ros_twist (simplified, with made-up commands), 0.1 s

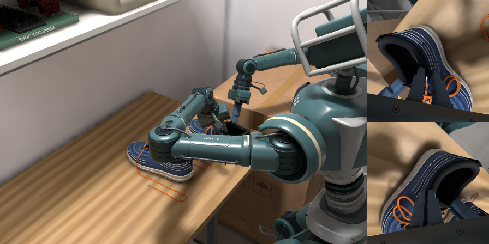R 415 -51 114, -14 44 -89, -75 54 38, 3. L 409 34 113, -8 -46 -89, 65 65 -39, 13. Base. Camera -278 889 919, 59 -56 -57, -70 -71 -3

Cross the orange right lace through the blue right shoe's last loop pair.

right_twist: {linear: {x: 0.000, y: 0.000, z: 0.000}, angular: {x: 0.00, y: 0.00, z: 0.00}}
right_gripper: {position: 0.000}
left_twist: {linear: {x: 0.002, y: -0.019, z: -0.009}, angular: {x: 0.00, y: 0.00, z: 0.00}}
left_gripper: {position: 0.013}
cmd_vel: {linear: {x: 0.000, y: 0.000}, angular: {z: 0.00}}
